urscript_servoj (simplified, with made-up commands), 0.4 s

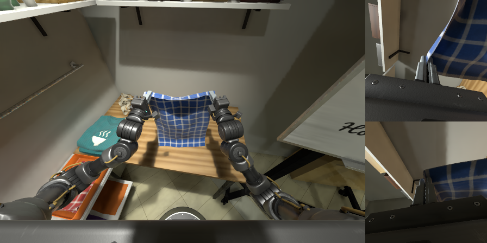R joints 19 14 -33 123 24 -41 -87, 613 -138 453, 97 21 9, 9 0 -100, 2. L joints 29 29 -53 123 42 -42 102, 613 158 453, 97 -20 10, 10 0 -100, 2. Torso joints 914. Base. Head 0 49. Camera 129 0 807, 66 0 -75, 0 -100 0
right: servoj([0.3243, 0.2378, -0.5778, 2.1499, 0.4148, -0.7106, -1.5135])
right: rq_move(251)
left: servoj([0.5126, 0.5005, -0.9273, 2.1550, 0.7266, -0.7275, 1.7762])
left: rq_move(251)
set_torso([0.914])
set_base([0.000, 0.000, 0.0000])
set_head([0.0003, 0.8517])

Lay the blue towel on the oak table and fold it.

right: servoj([0.3762, 0.2489, -0.5729, 1.9951, 0.3415, -0.6750, -1.3888])
right: rq_move(255)
left: servoj([0.5652, 0.5132, -0.9293, 2.0000, 0.5853, -0.7072, 1.9761])
left: rq_move(255)
set_base([0.000, 0.000, -0.0001])
